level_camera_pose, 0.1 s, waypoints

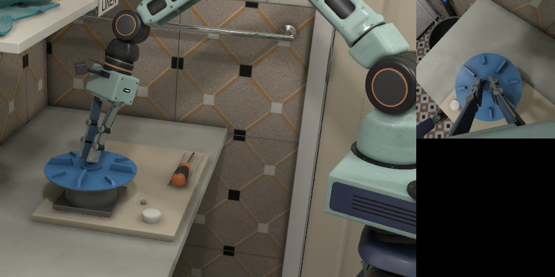R -212 613 1370, -26 93 -26, -71 0 70, 17. Base. Camera 752, 3 38 92, 100 -7 0
R447653592474593474429500570017 B500500500

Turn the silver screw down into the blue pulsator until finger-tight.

R447654592474593473429500570000
